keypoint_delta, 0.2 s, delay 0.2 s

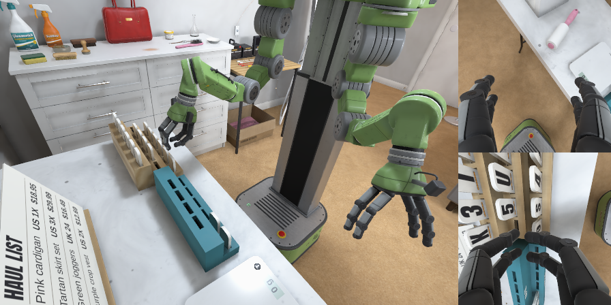R -159 488 688, -26 95 -19, 78 32 53, 9, tips 18 -32 147, 18 -7 134, -18 -7 134, -18 -31 147. L 359 424 309, -8 88 -47, -100 -8 3, 126, tips 18 74 147, 18 -74 147, -18 -74 147, -18 74 147. Base. Camera 611, 3 60 80, 100 -6 0

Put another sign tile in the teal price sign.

R501548498495499499502502504t500500499i500500500m500501500r500500500 L500500500 B500500500
